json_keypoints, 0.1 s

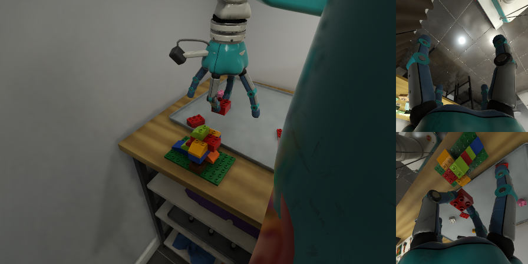R 267 -399 159, 1 -1 -100, 3 -100 1, 25, tips 0 -19 122, 76 0 122, 0 19 122, -75 0 122. L 99 518 185, 0 0 -100, 0 -100 0, 126, tips 0 73 123, 73 0 123, 0 -73 123, -73 0 123. Base. Head -58 40. Camera 120 -72 374, 41 -65 -64, -85 -53 0
{"right": {"points": [265.9, -397.9, 279.1, 266.0, -376.1, 159.0, 267.4, -421.2, 159.3], "thumb": [0.0, -19.2, 122.0], "index": [75.8, 0.0, 122.0], "middle": [0.0, 19.2, 122.2], "ring": [-75.5, 0.0, 121.7]}, "left": {"points": [98.5, 517.6, 305.1, 98.6, 444.8, 184.9, 98.5, 590.9, 185.2], "thumb": [0.0, 72.7, 123.1], "index": [72.8, 0.0, 123.1], "middle": [0.0, -72.8, 123.1], "ring": [-72.8, 0.0, 123.1]}, "base": [0.0, 0.0, 0.000], "head": [-1.011, 0.697]}

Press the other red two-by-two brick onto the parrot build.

{"right": {"points": [257.4, -366.9, 263.9, 258.6, -351.9, 143.9, 257.8, -382.0, 143.9], "thumb": [0.0, 3.3, 108.2], "index": [76.2, 0.0, 121.8], "middle": [0.0, -12.8, 99.6], "ring": [-75.1, 0.0, 121.8]}, "left": {"points": [98.6, 517.5, 305.4, 98.6, 444.7, 185.3, 98.6, 590.8, 185.6]}}
